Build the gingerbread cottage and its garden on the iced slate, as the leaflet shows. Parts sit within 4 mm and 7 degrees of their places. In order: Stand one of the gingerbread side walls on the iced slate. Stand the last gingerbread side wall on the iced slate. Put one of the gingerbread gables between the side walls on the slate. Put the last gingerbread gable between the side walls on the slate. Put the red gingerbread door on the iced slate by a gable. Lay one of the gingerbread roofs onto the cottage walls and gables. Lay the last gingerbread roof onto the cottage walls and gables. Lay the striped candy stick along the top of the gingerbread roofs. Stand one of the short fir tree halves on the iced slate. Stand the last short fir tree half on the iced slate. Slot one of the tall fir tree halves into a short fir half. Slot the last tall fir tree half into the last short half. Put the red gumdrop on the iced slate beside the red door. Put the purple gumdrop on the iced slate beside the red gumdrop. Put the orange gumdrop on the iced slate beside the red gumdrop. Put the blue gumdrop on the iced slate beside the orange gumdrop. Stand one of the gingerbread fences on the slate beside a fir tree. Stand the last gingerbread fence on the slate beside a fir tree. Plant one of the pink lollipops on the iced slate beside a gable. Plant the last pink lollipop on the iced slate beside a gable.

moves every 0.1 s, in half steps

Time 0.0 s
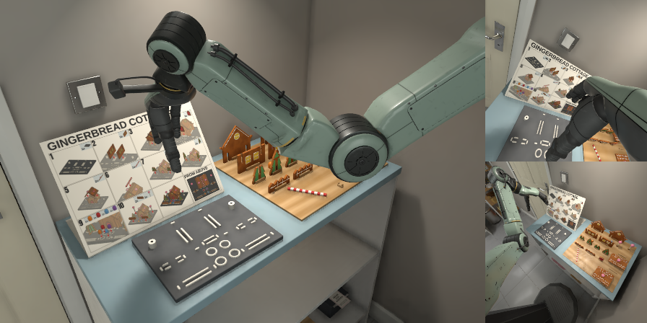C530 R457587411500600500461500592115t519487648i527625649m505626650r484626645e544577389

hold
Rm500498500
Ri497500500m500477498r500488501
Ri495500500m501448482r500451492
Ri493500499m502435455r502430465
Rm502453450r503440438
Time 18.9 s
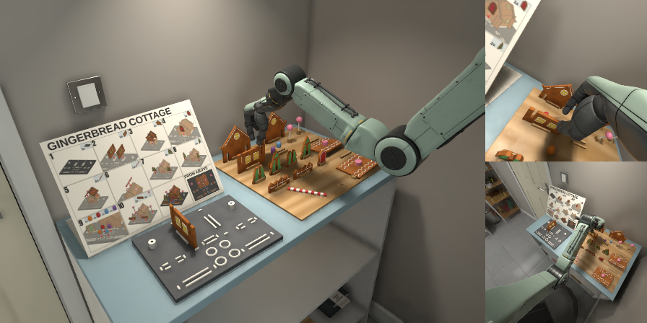C530 R505633512496600504446494584007t520537649i521575650m508552589r486549580e587602430

R497522500
hold
hold
hold
R494516494
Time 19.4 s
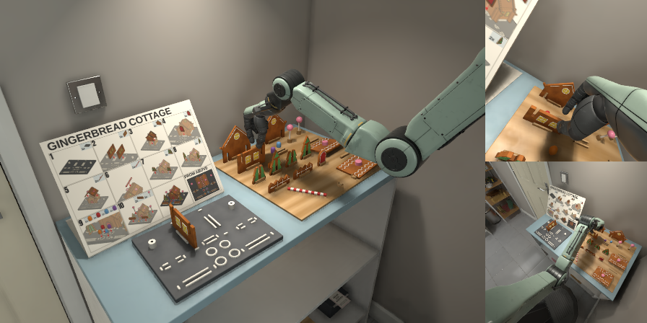C530 R505635512496600505447494584007t520537649i521575650m508552589r486549580e587603429

R488532490
R485538490
R486532491
R492520494500500500500
hold
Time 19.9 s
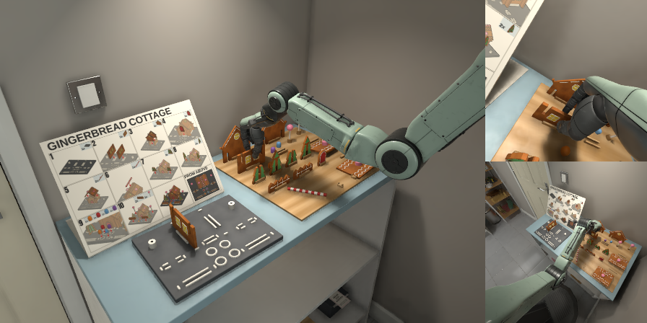C530 R502643510497600505447494584007t520537649i521575650m508552589r486549580e587603428

hold
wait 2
Rt499503500i500497500
Rt500505500i501496500
Ri501495500
Rt500504500i501495500
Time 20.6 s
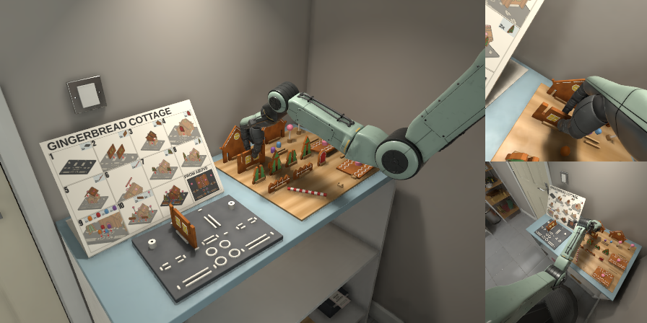C530 R502643510497600505447494584001t520541649i522571650m508552589r486549580e587603428

Rt499504500i500496500
Rt499504500i500495500
Rt500504500i500495500
Rt501502499i501497499
Rt501507497i501494497m500500498r500500498
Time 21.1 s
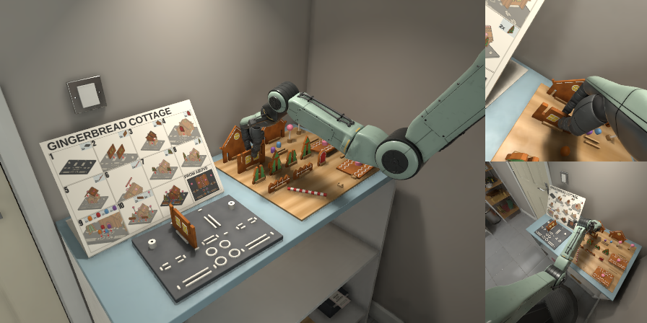C530 R502643510496600505447494584000t519544649i522567651m508552589r486549580e587603428

Rt501511496i502490496m500500496r500500496
hold
Rm500500496r500500496
Rm500500496r500500497
Ri501490496m500500496r500500497
